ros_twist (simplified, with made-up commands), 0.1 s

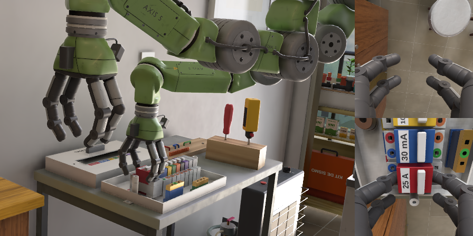R 424 227 911, -1 2 -100, -100 -2 1, 39, tips 19 -26 147, 18 29 148, -18 37 147, -18 -37 146. L 207 643 1125, 0 0 -100, -99 -11 0, 39, tips 18 28 146, 18 -27 146, -18 -27 146, -18 28 147. Base. Camera -324 1145 1313, 57 -80 -21, -80 -59 8

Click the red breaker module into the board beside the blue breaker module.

right_twist: {linear: {x: -0.005, y: -0.003, z: -0.028}, angular: {x: 0.00, y: 0.00, z: 0.00}}
right_gripper: {position: 0.024}
right_thumb: {thumb_x: -0.010, thumb_y: -0.071, thumb_z: 0.020}
right_index: {index_x: 0.000, index_y: 0.056, index_z: 0.016}
right_middle: {middle_x: 0.000, middle_y: 0.000, middle_z: 0.000}
right_ring: {ring_x: 0.000, ring_y: 0.000, ring_z: 0.000}
left_twist: {linear: {x: 0.000, y: 0.000, z: 0.000}, angular: {x: 0.00, y: 0.00, z: 0.00}}
left_gripper: {position: 0.038}
left_thumb: {thumb_x: 0.000, thumb_y: 0.000, thumb_z: 0.000}
left_index: {index_x: 0.000, index_y: 0.000, index_z: 0.000}
left_middle: {middle_x: 0.000, middle_y: 0.000, middle_z: 0.000}
left_ring: {ring_x: 0.000, ring_y: 0.000, ring_z: 0.000}
cmd_vel: {linear: {x: 0.000, y: 0.000}, angular: {z: 0.00}}
